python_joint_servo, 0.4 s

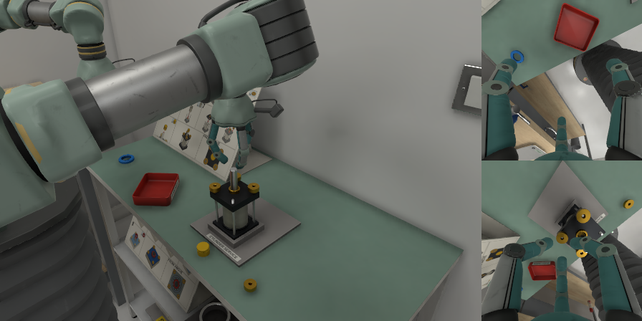R joints 104 17 -112 85 -101 88 29, 543 -69 177, 0 0 -100, -99 -13 0, 32, tips 0 -25 147, 21 12 146, -21 12 147. L joints 105 55 -100 122 -115 106 -57, 411 254 223, 0 0 -100, 0 -100 0, 142, tips 0 82 147, 71 -41 147, -71 -41 147. Torso joints 386. Base. Camera 81 -571 566, 60 63 -50, 71 -70 -3
right.servo_j([1.808, 0.298, -1.947, 1.477, -1.761, 1.544, 0.514])
right.gripper.move(0.032)
right.move_thumb(0.000, -0.025, 0.147)
right.move_index(0.021, 0.012, 0.146)
right.move_middle(-0.021, 0.012, 0.147)
left.servo_j([1.837, 0.952, -1.737, 2.135, -2.006, 1.858, -0.993])
left.gripper.move(0.142)
left.move_thumb(0.000, 0.082, 0.147)
left.move_index(0.071, -0.041, 0.147)
left.move_middle(-0.071, -0.041, 0.147)
torso.move(0.386)
base.move(0.000, 0.000, 0.000)

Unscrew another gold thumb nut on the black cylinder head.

right.servo_j([1.739, 0.292, -1.962, 1.468, -1.797, 1.491, 0.566])
right.gripper.move(0.033)
right.move_thumb(0.000, -0.024, 0.146)
right.move_index(0.021, 0.012, 0.147)
